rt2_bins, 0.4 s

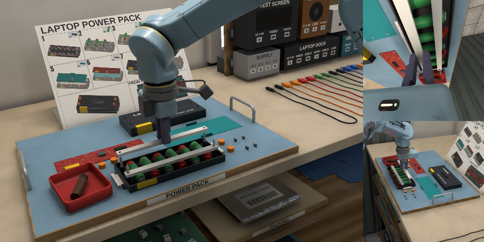R 480 293 80, -1 0 -100, -100 1 1, 13. Base. Camera -128 553 416, 82 -40 -42, -47 -88 -6

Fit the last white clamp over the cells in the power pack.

0 128 128 115 128 128 128 255 128 128 128
